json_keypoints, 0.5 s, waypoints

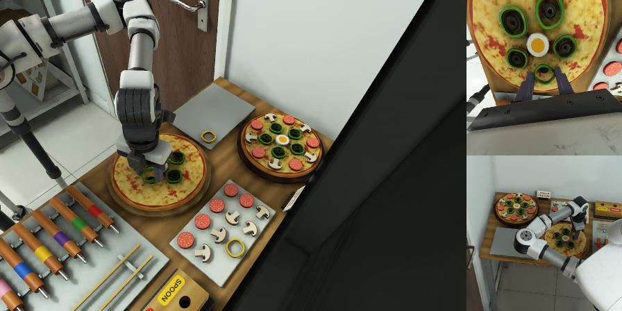R 585 -199 69, -1 1 -100, 90 -44 -1, 40. Base. Camera 669 -612 674, 17 59 -79, 98 -14 11
{"arm": {"points": [586.5, -200.3, 188.5, 558.5, -186.2, 68.8, 612.5, -212.8, 68.2]}, "base": [0.0, 0.0, 0.000]}

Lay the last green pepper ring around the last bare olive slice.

{"arm": {"points": [586.0, -200.7, 176.7, 557.9, -187.0, 57.0, 611.4, -213.3, 56.3]}, "base": [0.1, 0.1, 0.000]}
